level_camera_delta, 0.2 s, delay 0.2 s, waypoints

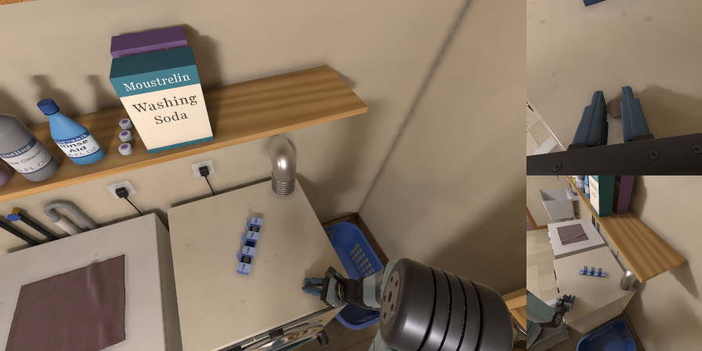R 134 930 250, -73 63 27, 35 0 94, 21. Camera 949, -2 78 62, 100 2 0

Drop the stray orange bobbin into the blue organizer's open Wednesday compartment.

R494491505500499499480
